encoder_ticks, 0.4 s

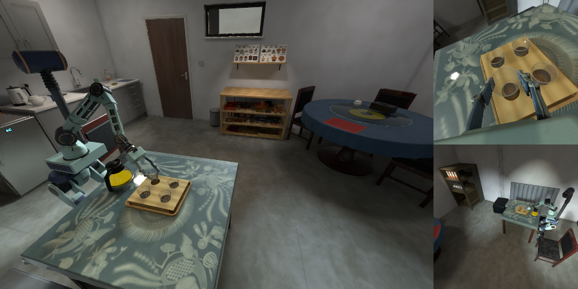R joints -53 45 -55 128 -24 -25 -119, 607 -3 886, 73 -17 -66, -22 -98 1, 63. Torso joints 309. Base. Camera 1188 -682 1579, -20 83 -52, 97 23 -1
1443,2560,1423,3500,1778,1768,691,63,309,0,0,2048

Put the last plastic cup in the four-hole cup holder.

1447,2590,1431,3499,1795,1746,695,63,309,0,0,2048
